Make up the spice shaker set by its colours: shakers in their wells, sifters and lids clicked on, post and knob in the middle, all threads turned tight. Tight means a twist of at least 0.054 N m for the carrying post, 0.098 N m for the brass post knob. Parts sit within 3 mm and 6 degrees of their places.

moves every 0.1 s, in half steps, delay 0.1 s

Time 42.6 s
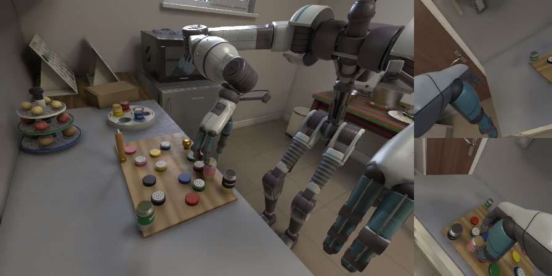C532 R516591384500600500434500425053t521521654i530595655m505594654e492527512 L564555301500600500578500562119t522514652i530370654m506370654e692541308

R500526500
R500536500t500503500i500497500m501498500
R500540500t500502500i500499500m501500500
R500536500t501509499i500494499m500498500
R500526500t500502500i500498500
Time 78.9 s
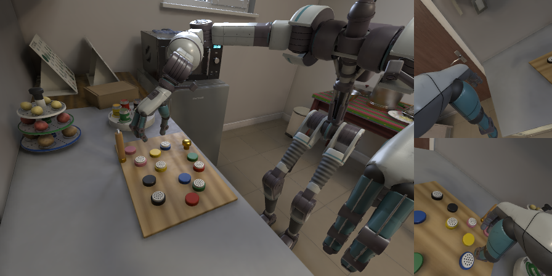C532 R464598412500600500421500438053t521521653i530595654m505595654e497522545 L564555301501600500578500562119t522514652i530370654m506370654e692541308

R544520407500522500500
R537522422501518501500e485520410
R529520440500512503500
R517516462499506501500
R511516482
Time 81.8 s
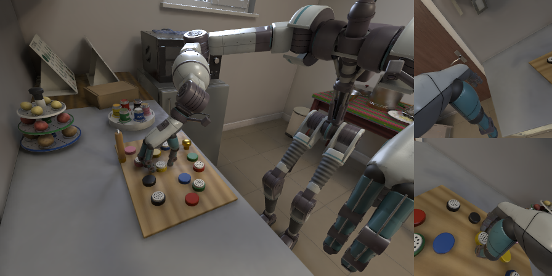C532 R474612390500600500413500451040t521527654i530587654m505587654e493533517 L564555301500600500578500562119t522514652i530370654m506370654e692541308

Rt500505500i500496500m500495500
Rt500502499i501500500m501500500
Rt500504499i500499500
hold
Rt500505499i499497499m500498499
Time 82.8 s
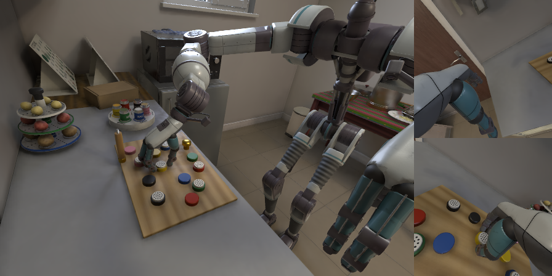C532 R474611390500600500413500451036t521529653i529586654m506585654e493533517 L564555301500600500578500562119t522514652i530370654m506370654e692541308

R493470507
R479456525
R463448545
R445454567e506468568
R436466581e510468575
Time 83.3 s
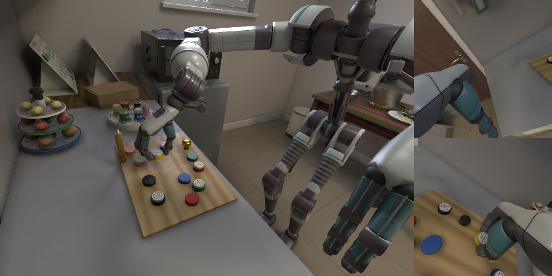C532 R469602396500600500413500451036t521529653i529586654m506585654e493529523 L564555301500600500578500562119t522514652i530370654m506370654e692541308

R429474588e514472580
R427478589e517478577
R427480589e520480577
R427480589e520482569
R427480589e522482564
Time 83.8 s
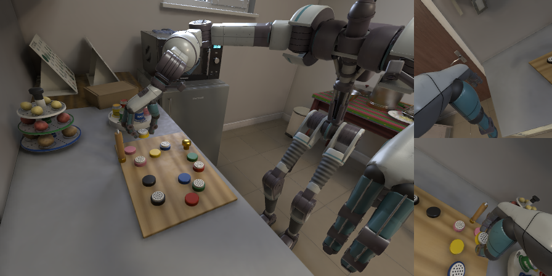C532 R451596418500600500413500451036t521529653i529586654m506585654e496523542 L564555301500600500578500562119t522514652i530370654m506370654e692541308

R427478589e522486559
R429478588e522484556
R427482589e522484553
R427480589
R427478589
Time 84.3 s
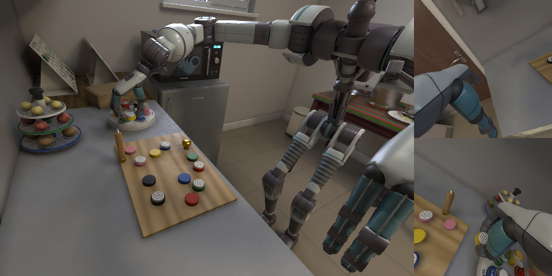C532 R433591441500600500413500451036t521529653i529586654m506585654e502519557 L564555301500600500578500562119t522514652i530370654m506370654e692541308

R429480588
R429482588
R432488585
R436492578e511490520
R450508563
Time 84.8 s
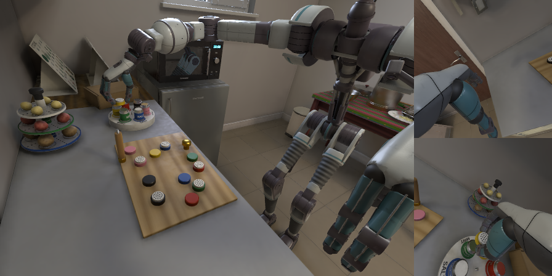C532 R415586463500600500413500451036t521529653i529586654m506585654e507517566 L564555301500600500578500562119t522514652i530370654m506370654e692542308

R461518547
R478524526
R490518510
R499512501
R501506499
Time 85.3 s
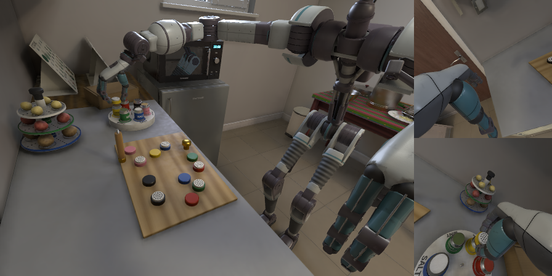C532 R408590471500600500413500451036t521529653i529586654m506585654e507517568 L564555301500600500578500562119t522514652i530370654m506370654e692542308

hold
hold
hold
R500506500
R500512500
R500520500
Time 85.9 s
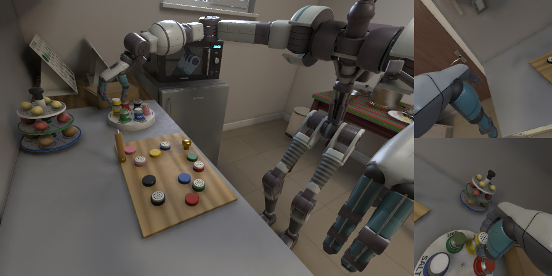C532 R408592471500600500413500451036t521529653i529586654m506585654e507518568 L564555301500600500578500562119t522514652i530370654m506370654e692542308

R500520500
R500518500
R500512500
R500506500
hold
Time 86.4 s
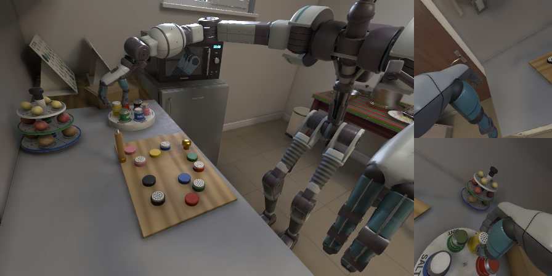C532 R408595471500600500413500451036t521529653i529585654m506585654e507519567 L564555301500600500578500562119t522514652i530370654m506370654e692542308

hold
Rt500502500i500499500m500499500
Rt499500500i500499500m500499500
Rt500499500i500501500m500501500
hold
Rt500499500i500502500m500502500
Rt500499500m500502500
Rt500499500
R500500500i500501500m500502500
R500494500t500497500i500503500m500504500
R501482499t500494500i500506500m500507500
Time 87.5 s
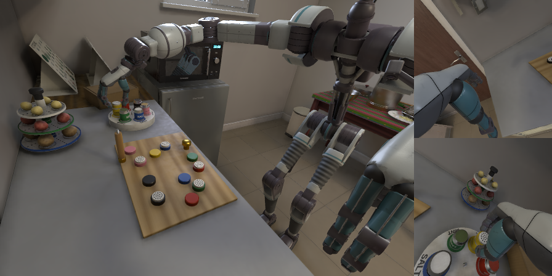C532 R408596471500600500413500451041t521527653i530588654m506588654e507519567 L564555301500600500578500562119t522514652i530370654m506370654e692542308

R513468491
R532458476500496500500
R554462458500494500500
R571478442500490500500i500501500e501492501
R585498432500488500500e501494501
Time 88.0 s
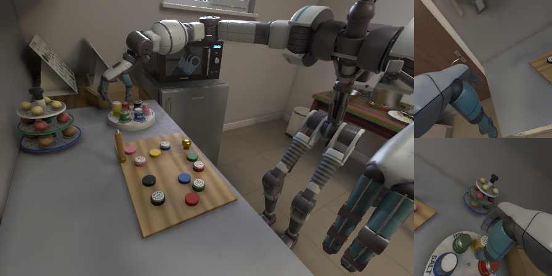C532 R414588467500600500414500450053t521521653i530594654m506595654e508517569 L564555301500600500578500562119t522514652i530370654m506370654e692542308

R588510430500488500500e496498493
R589520431500488497500e495504491
R588514430500488497500
R589516431500488497500
R589514431500488500500
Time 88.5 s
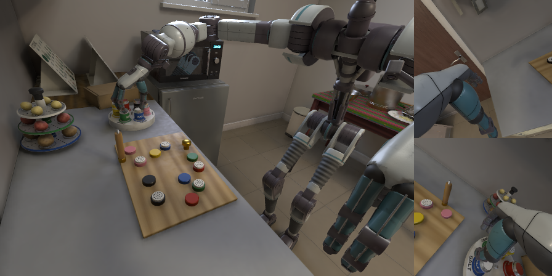C532 R436590450500600500419500441054t521521653i530595654m506595654e507517567 L564555301500600500578500562119t522514652i530370654m506370654e692541308

R589514431500490500500
R589514431500488500500e484506471
R588516430499488499500e481504465
R588516430499488499500
R588514430499488499500
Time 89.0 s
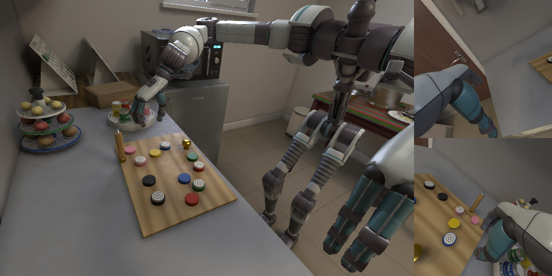C532 R458594432499600500425500433054t521521653i530595654m506595654e504520561 L564556301501600500578500562119t522514652i530370654m506370654e692542308

R589516431501488499500
R589516431501488499500e479514448
R589516431500488500500e478510441
R589514431499488499500
R589516431500490500500
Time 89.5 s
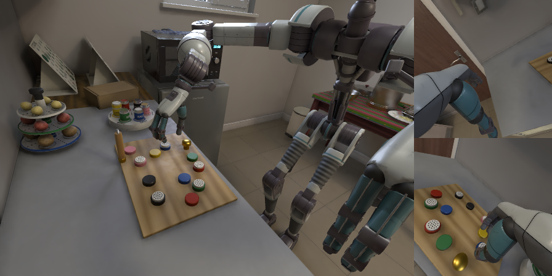C532 R481597415500600500433500426054t521521653i530595654m506595654e499523549 L564555301500600500578500562119t522514652i530370654m506370654e692541308

R585514432500490500500
R580516436500490500500e484520433
R570518446499490499500e488516440
R555518457499492499500
R539518472
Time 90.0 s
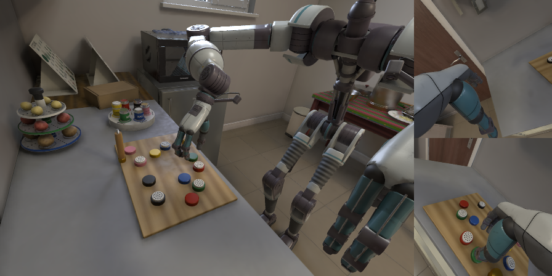C532 R501601398500600500440500420054t521521653i530595654m506595654e495528532 L564555301500600500578500562119t522514652i530370654m506370654e692541308

R522514482500498500500
R509510492
hold
R501504501
hold
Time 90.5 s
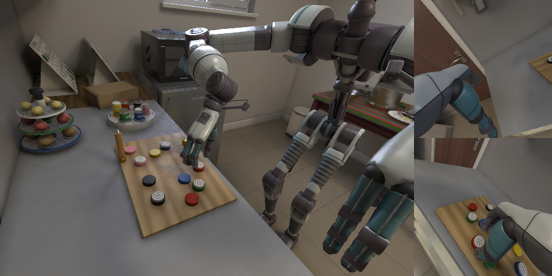C532 R507605394500600500441500419054t521521653i530595654m506595654e494532527 L564555301500600500578500562119t522514652i530370654m506370654e692541308

hold
hold
R500508500
R499516501t500502500i500499500m500499500
R499528501t500505500i500496500m500496500
R499534501t501504500i500498500m500499500
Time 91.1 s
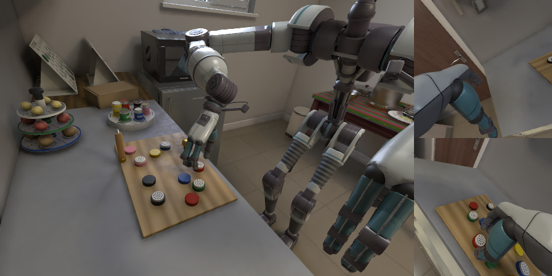C532 R507607394500600500441500419052t521522653i530594654m506594654e494532527 L564555301500600500578500562119t522514652i530370654m506370654e692541308

R500530500t500501500
R500520500m500500501e500504497
R500508500t500503500i500498500m500498500
Rt500501500i500499500m500499500
Rm500499500
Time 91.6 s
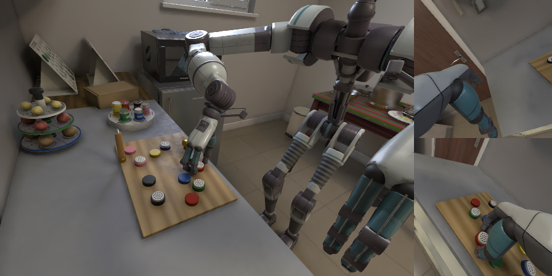C532 R507612394500600500441500419047t521524653i530591654m506592655e494535526 L564555301500600500578500562119t522514652i530370654m506370654e692541308

Rt501504500i500498500m500498500
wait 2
Rt500504500i500498500m500498500
R500502500t500504499
hold
Rt500503500i500498500m500498500
Rt500502500
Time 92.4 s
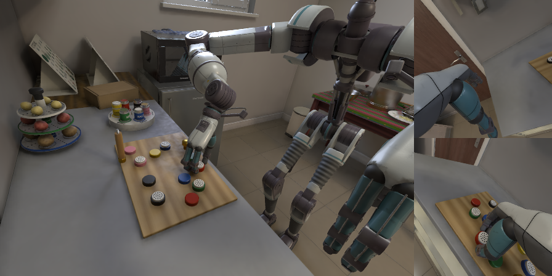C532 R507612395500600500441500419039t521529653i529588654m506589654e494535526 L564555301500600500578500562119t522514652i530370654m506370654e692541308

hold
R499500501t500503500i500498500m500499500
R499496501
R500490500i500497500m500499500
R499480501t500503499m500498499
R493470507
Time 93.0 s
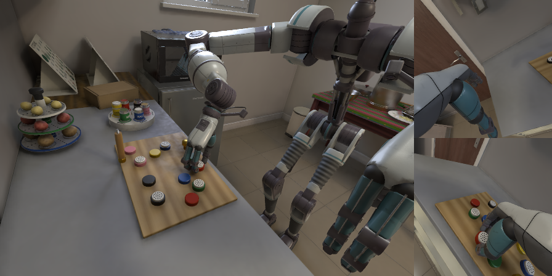C532 R507611395500600500441500419037t521530653i530587655m506587655e494534527 L564555301500600500578500562119t522514652i530370654m506370654e692541308

R474456524500506500500
R453448544500514500500e505466547
R433454563500522500500e509462565
R422466575500526500500
R416478583501526499500
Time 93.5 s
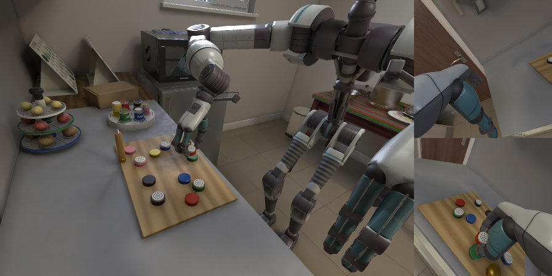C532 R497600404500600500433500426036t522530653i530587655m506586654e495528536 L564555301500600500578500562119t522514652i530370654m506370654e692541308

R415480582500526500500
R415484582500528500500e522478564
R415482582500528500500e522476559
R413480583501528501500e522478553
R415482582501528501500
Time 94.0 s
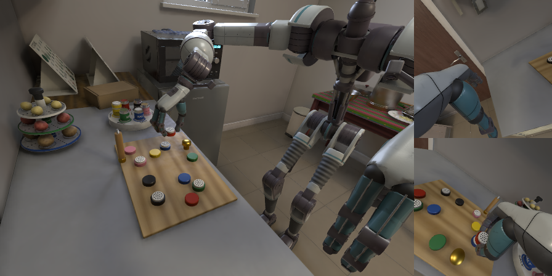C532 R475595425501600499417500444036t522530653i530587655m506586654e501523554 L564555301500600500578500562119t522514652i530370654m506370654e692541308

R415482582501528501500
R413482583500528500500t500504500i500497499m500499501
R413482583500528500500
R415482582500526500500e520486536
R415482582501526501500e516482529
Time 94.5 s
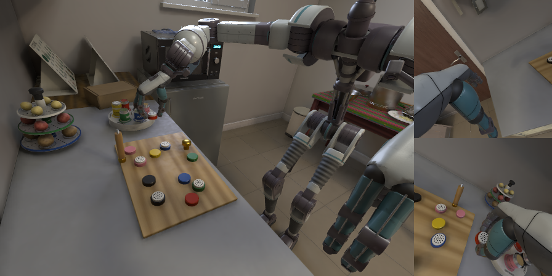C532 R453591446500600499406500466036t521530653i530587655m506586655e507520566 L564555301500600500578500562119t522514652i530370654m506370654e692541308

R415482582501528501500e513484523
R415482582501528501500
R415482582501528501500
R416482583501528501500
R416484583500528500500
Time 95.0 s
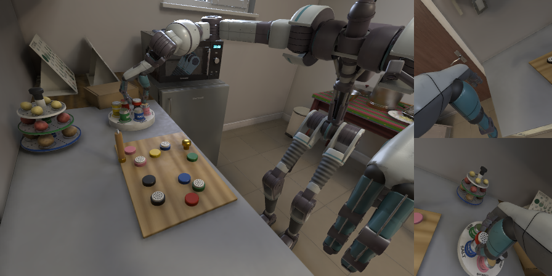C532 R432586467500600500401500489036t521530653i530587654m506586655e510517572 L564555301500600500578500562119t522514652i530370654m506370654e692541308

R418490579500526500500
R424500574501524501500e499494499
R441518557501518501500
R458528539501512501500
R478534520
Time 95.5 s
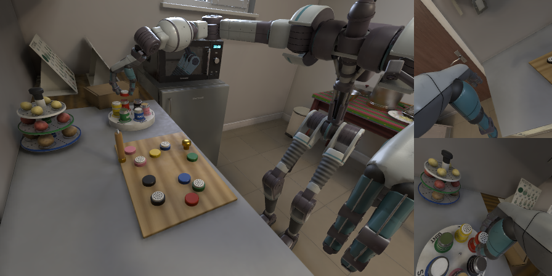C532 R413586485501600499400501509036t521530653i530587654m506586655e511516573 L564555301500600500578500562119t522514652i530370654m506370654e692541308

R491524508
R499512501
R500506500
hold
hold
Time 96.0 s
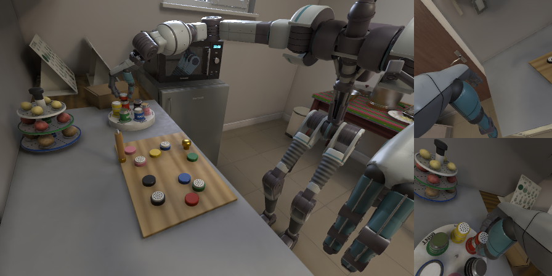C532 R411591487500600500401500510036t521530653i530587654m506586655e511517572 L564555301500600500578500562119t522514652i530370654m506370654e692541308

hold
R501506499
R501512499
R500520500
R499522501
R500518500
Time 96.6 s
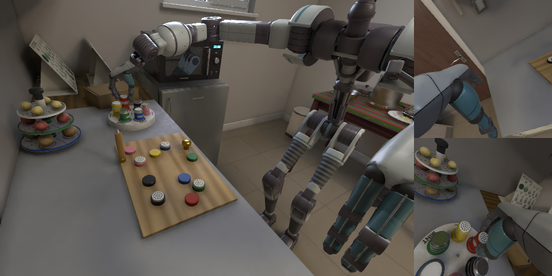C532 R411593486500600500401500510036t521530653i530587654m506586655e510518572 L564555301500600500578500562119t522514652i530370654m506370654e692541308

R500510500
R500504500
hold
R500504500
hold
hold
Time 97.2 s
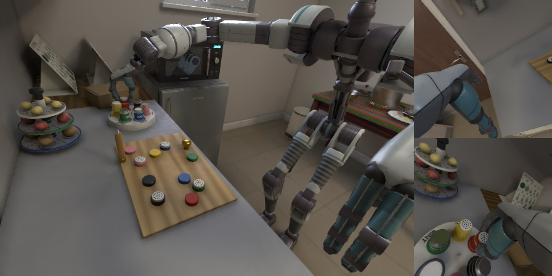C532 R411595486500600500401500510036t521530654i530587655m506586655e510519572 L564555301500600500578500562119t522514652i530370654m506370654e692541308

hold
Rt500502500i500499500
Rt500499500i500499500m500499500
Ri500501500m500501500
Rt500499500
Rt500499500i500502500m500502500
Rm500502500
Rt500498500i500502500m500503500
Rt500498500
Ri500501500
Ri500499500
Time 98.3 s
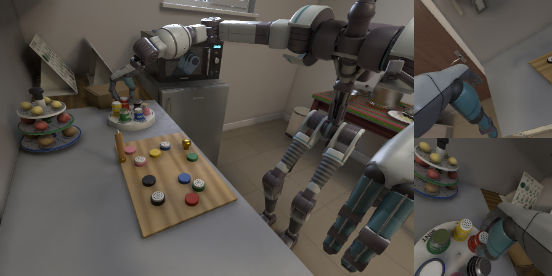C532 R411596486500600500401500510043t521527654i530590655m506590655e510519572 L564555301500600500578500562119t522514652i530370654m506370654e692541308

R500492500t500497500i500502500m500502499
R501482499t500495500i500505500m500505499
R509466492500498500500
R522452480500494500500
R541450459500488500500
R559468437500482500500e500490500
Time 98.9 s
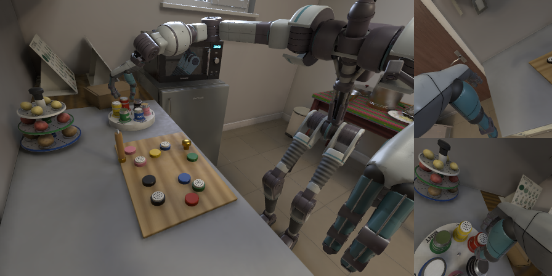C532 R413590485500600500400500509052t521522654i530594655m506595654e511518573 L564555301500600500578500562119t522514652i530370654m506370654e692541308

R571492421500476500500e496492496
R573506414500474500500
R571514412501474499500
R567512408499476499500
R566516406499476499500
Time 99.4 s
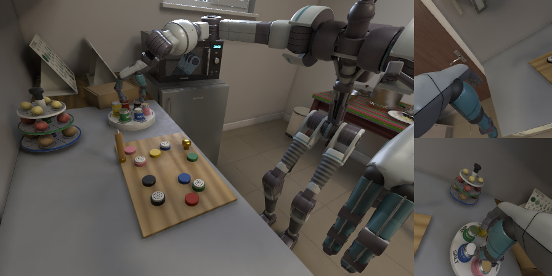C532 R430587466499600500401499489053t521522654i530595655m506595654e510517571 L564555301500600500578500562119t522514652i530370654m506370654e692542308

R564516405499474499500
R560514403500474500500e476506457
R556514402500474500500e474504448
R553514399499474499500e472508444
R552516397499474499500e473516438
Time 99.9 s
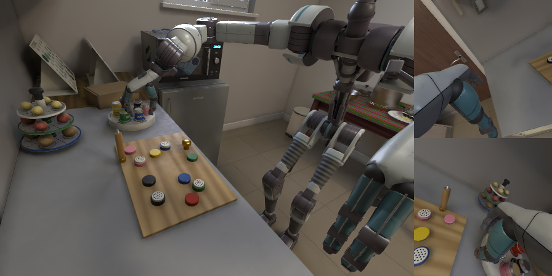C532 R445590442499600500405499468053t521522654i530595655m506595654e504519561 L564555301500600500578500562119t522514652i530370654m506370654e692541308

R549516397499474499500e473514435
R546512397500474500500e473512430
R546516397500476500500e474514425
R544512394500476500500e476512421
R541512394499474499500
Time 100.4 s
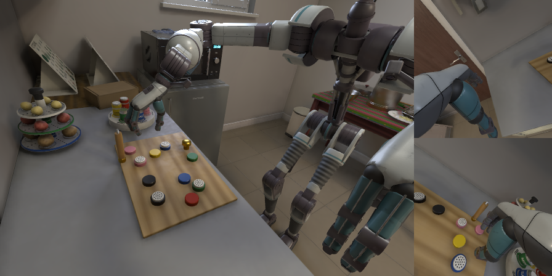C532 R458594416500600501415500447053t521522654i530595655m506595654e497523543 L564556301501600500578500562119t522514652i530370654m506370654e692542308

R541514394499474499500
R538514394499474501500e485514416
R538514394499476501500e486508412
R537514392499476501500
R537514392499474499500
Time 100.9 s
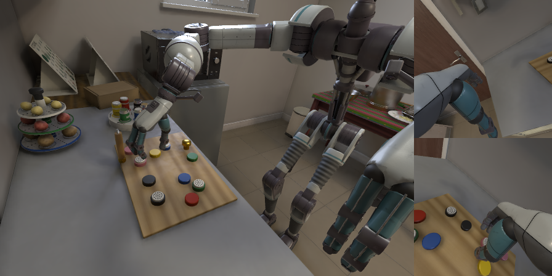C532 R468598389500600501429500430053t521522654i530595655m506595654e492526522 L564555301501600500578500562119t522514652i530370654m506370654e692541308

R534514395499474499500
R531514401499478501500e500510415
R527516415499482501500e503508424
R522518430499484501500e505508438
R514516454
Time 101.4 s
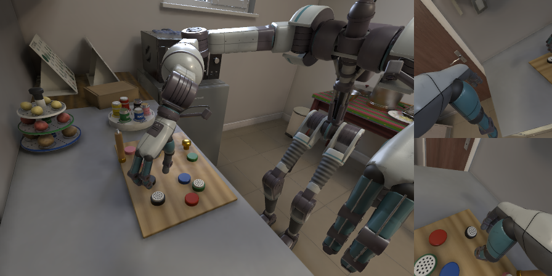C532 R477601363500600501445501417053t521522654i530595655m506595654e492529499 L564556301501600500578500562119t522514652i530370654m506370654e692542308

R508516473497496500500
R503512489
hold
R500502500500500500500
hold
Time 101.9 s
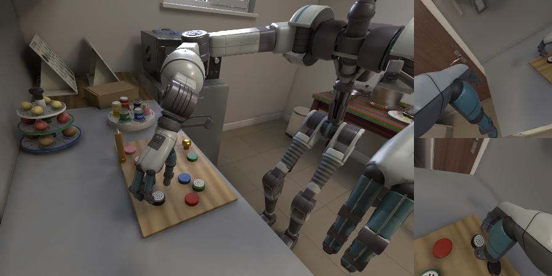C532 R479605356500600500448500414053t521522654i530595655m506595654e493531493 L564555301500600500578500562119t522514652i530370654m506370654e692541308

hold
hold
R500508500
R501516499t500504500i500498500m500499500
R501528499i500496500m500496500
R499532499t501505499i500498500m500499500
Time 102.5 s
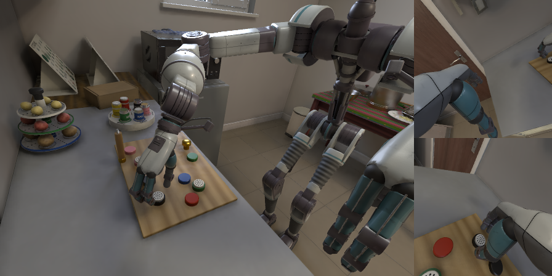C532 R479607356500600500449500414050t521524654i530594655m506594654e493532493 L564555301500600500578500562119t522514652i530370654m506370654e692541308

R500530500t500501500i500499500
R500522500m500501500
Rt500502500i500498500m500498500
Rt500499500i500499500m500499500
Rt500501500
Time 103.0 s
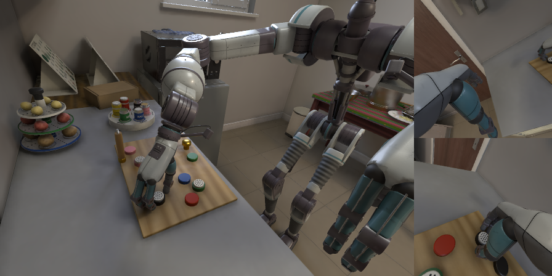C532 R479612356500600500449500414045t521526653i530591655m506592654e494535492 L564555301500600500578500562119t522514652i530370654m506370654e692541308

Rt500504500i500498500
hold
Rm500499500
R500502500t500504499i500498500
Rm500498500
hold
Ri500499500
R499500501t500502500
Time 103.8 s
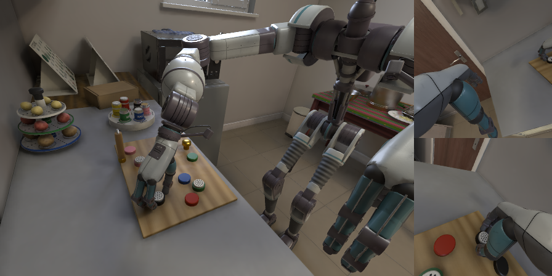C532 R479612356500600500449500414038t521530653i530588655m506590654e494535492 L564555301500600500578500562119t522514652i530370654m506370654e692541308

hold
Ri500498500
Rm500499500
Rt500502500
R500500500
Ri500497499m500499500
Rt500503499
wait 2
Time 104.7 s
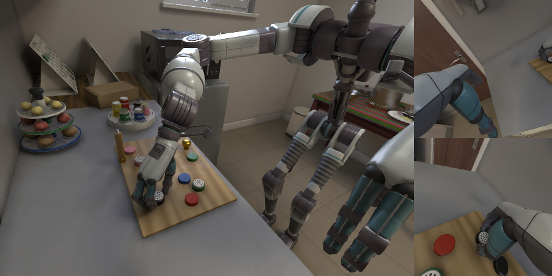C532 R479612356500600500448500414037t521531653i530587654m506589654e494535492 L564555301500600500578500562119t522514652i530370654m506370654e692541308

R500494500
R500488500
R499478501e496480501
R497470508
R487456534500498500500
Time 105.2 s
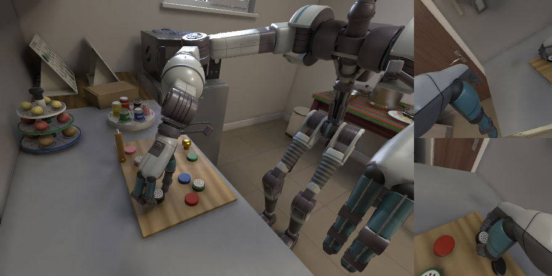C532 R479609356500600500448500414037t521531653i530587654m506589654e493534492 L564555301500600500578500562119t522514652i530370654m506370654e692541308

R478452561500496500500
R464456588500496500500
R461470605501494499500e496474599
R458480610501494499500e500476606
R458482610499494499500e506480606
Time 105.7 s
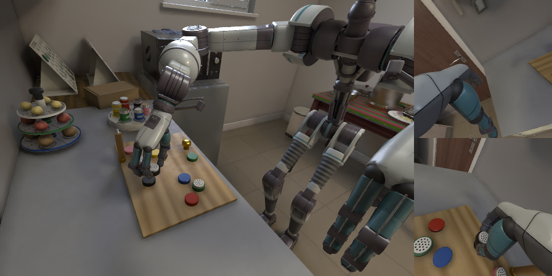C532 R472599375500600500452500412037t521531653i530587654m506589654e492528509 L564555301500600500578500562119t522514652i530370654m506370654e692541308

R459488612501494499500e510482602
R456484612501494499500e515478598
R456486612501494499500e519482597
R456488612500494500500e523486596
R458486610500494500500e526486590
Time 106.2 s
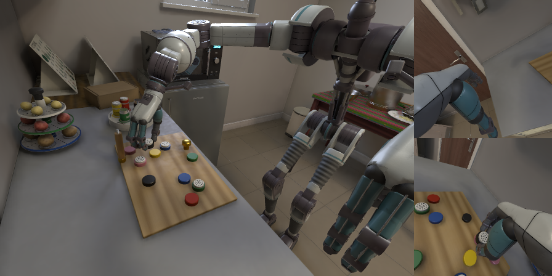C532 R461595403500600500456500410037t521531653i530587654m506589654e494523535 L564556301500600500578500562119t522514652i530370654m506370654e692541308

R458484610501494499500e528484583
R456486612501494499500e531486580
R456486612501494499500e533490576
R458486610501494499500e535486576
R459486612501494499500
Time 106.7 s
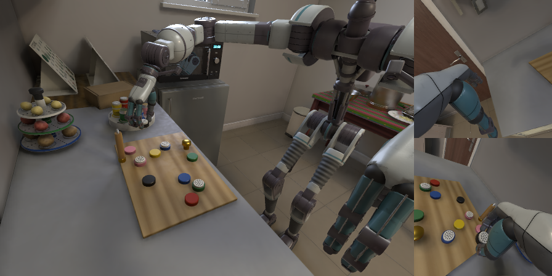C532 R450592431500600500461500408037t521531653i530587654m506589654e502519557 L564555301500600500578500562119t522514652i530370654m506370654e692541308

R458484610500494500500
R456484612500494500500
R456486612501494499500
R458486610501494499500
R458486610500494500500t501503500
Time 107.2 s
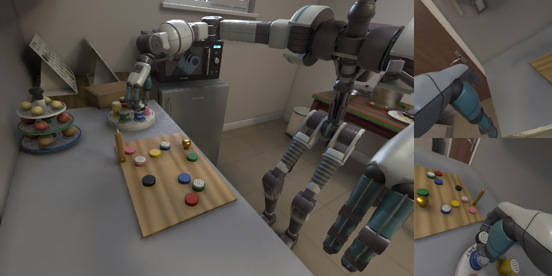C532 R439588459500600500467500406037t521531653i530587654m506589654e511517573 L564555301500600500578500562119t522514652i530370654m506370654e692541308

R458488610500494500500e527484538
R458490607501494499500
R461496599501494499500
R470512580
R478524559500498500500
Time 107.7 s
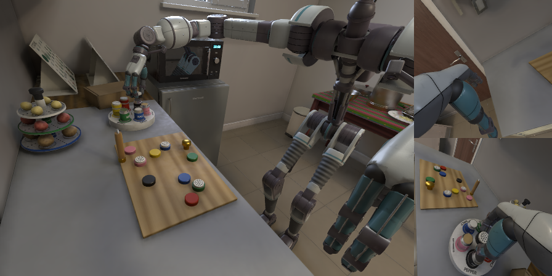C532 R429586486500600500472500404037t521531653i530587654m506589654e518515582 L564555301500600500578500562119t522514652i530370654m506370654e692542308

R487526534
R494520514
R500512503
R500506500
R500502500
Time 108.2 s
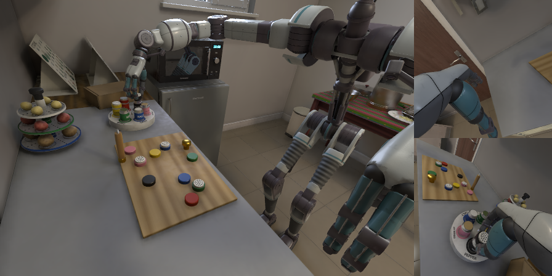C532 R427591492500600500472500404037t521531653i530587654m506589654e519516584 L564555301500600500578500562119t522514652i530370654m506370654e692542308

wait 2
R499506501
R499512501
R499518501
R499522501
R500520500
